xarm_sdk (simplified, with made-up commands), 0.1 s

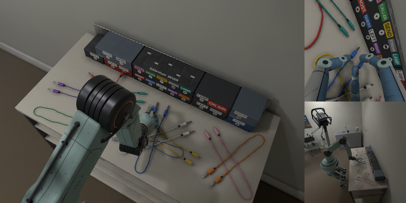R 541 2 53, 80 17 -57, 46 -79 41, 23, tips 0 -20 147, 17 10 147, -17 10 146. Base. Camera 70 -257 1046, 45 24 -86, 50 -87 2
arm.set_servo_cartesian([541.0, 2.0, 53.0, 144.6, -45.2, 56.7])
arm.set_gripper_position(140)
arm.move_thumb(0.0, -19.9, 146.6)
arm.move_index(17.2, 9.7, 146.8)
arm.move_middle(-16.9, 9.6, 146.1)
base.move(0.0, 0.0, 0.0)

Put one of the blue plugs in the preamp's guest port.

arm.set_servo_cartesian([546.8, 2.0, 51.1, 144.6, -45.2, 56.7])
arm.set_gripper_position(141)
arm.move_thumb(0.0, -20.1, 146.7)
arm.move_index(17.6, 9.9, 146.9)
arm.move_middle(-17.0, 9.8, 146.1)
